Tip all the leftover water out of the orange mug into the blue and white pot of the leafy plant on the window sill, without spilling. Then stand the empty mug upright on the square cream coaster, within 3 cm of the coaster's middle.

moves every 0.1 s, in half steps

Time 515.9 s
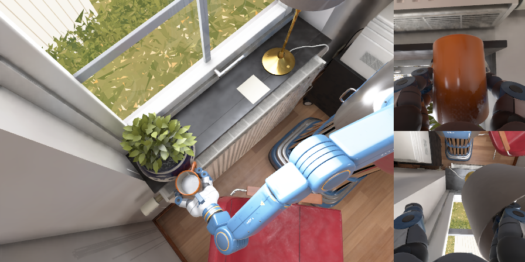C571 R591591410500600500424500435114t500428616i515570618m485570618e659568390 L476702270443542570423502436070t500548615i515455617m484455617e554635273

hold
hold
hold
L506496498
L514494495500500502500
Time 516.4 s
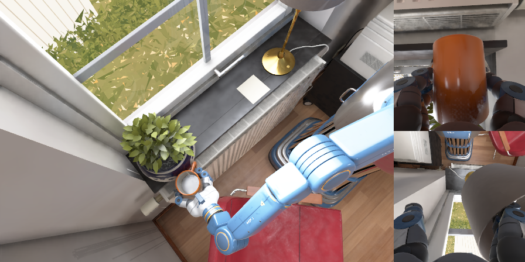C571 R591591410500600500424500435114t500428616i515570618m485570618e659568390 L476702270443541571423502436070t500548615i515455617m484455617e555634273

L529490485
L543486482500502502500
L558484490500504502500
L570482509500506502500
L579482533500506502500
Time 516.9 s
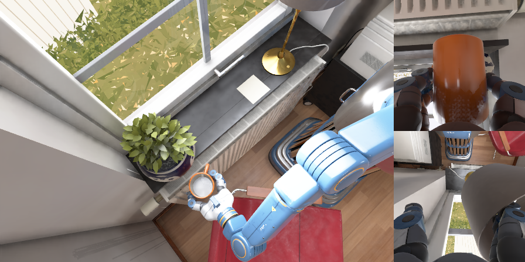C571 R591591410500600500424500435114t500428616i515570618m485570618e659568390 L489699268443540572422500438070t500548615i515455617m484455617e556624273

L586482554500508500500
L587484568500510500500
L583486578500510500500
L572490589500508500500
L562494599500508500500
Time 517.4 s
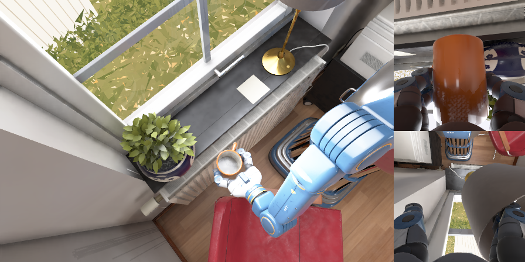C571 R591591410500600500424500435114t500428616i515570618m485570618e659568390 L511695287447540575418499443070t500548615i514455617m484455617e558606281

L553496608500510498500
L547496610500510498500
L547496610500510500500
L547496610500510500500
L547496610500508500500
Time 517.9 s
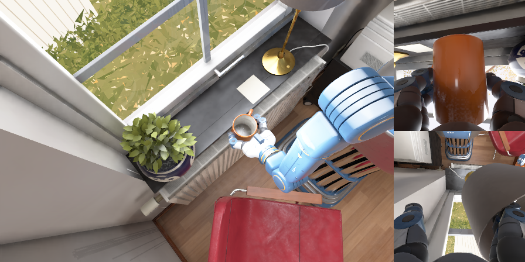C571 R591591410500600500424500435114t500428616i515570618m485570618e659568390 L524695317454541579414499450070t500548615i514455617m484455617e559597291

L547498610500508500500e500486548
L545498608500508498500e500490550
L542500604500508498500e498496548
L532504597502508500500
L524510589500506500500
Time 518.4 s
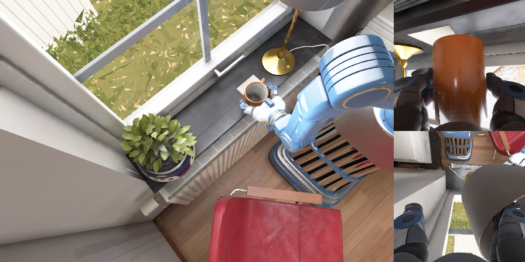C571 R591591410500600500424500435114t500428616i515570618m485570618e659568390 L535695344459541582411500455070t500548615i514455617m484455617e558596304

L517516579500506500500
L509520566
L504522548500504500500
L503522530i499516498m501515498
L503520514
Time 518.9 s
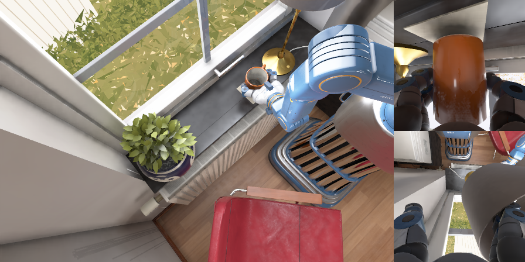C571 R591591410500600500424500435114t500428616i515570618m485570618e659568390 L538701363463541583409500460070t500548615i514455617m484455617e556601314

L502518502
L500514498
L500508498
L502506498
hold
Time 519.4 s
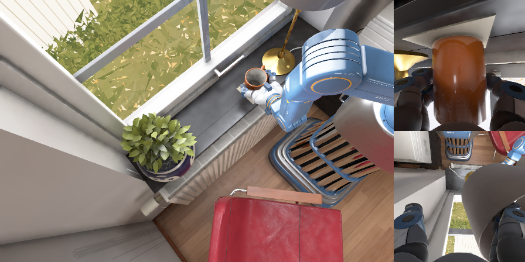C571 R591591410500600500424500435114t500428616i515570618m485570618e659568390 L538704364463541583409499460070t500548615i514455617m483455617e554605315

hold
Lt500487499i500512499m502511499
L504502496t500496500i500504500m501504500
L504502494t500501500i500499500m500499500
L502500494t500501500m500499500
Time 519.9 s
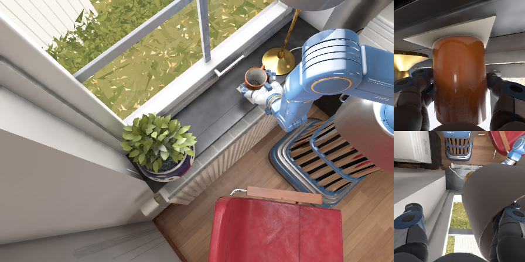C571 R591591410500600500424500435114t500428616i515570618m485570618e659568390 L538704364463541583409499460072t500549616i514455617m483454618e554605315

L502500494t500501500i500498500m500498500
L502498494t500502500i500498500m500498500
L504494492t500505500i500494500m501494500
L504488490t500511500i501489500m501487499
L509478480t500513500i501485500m501486500
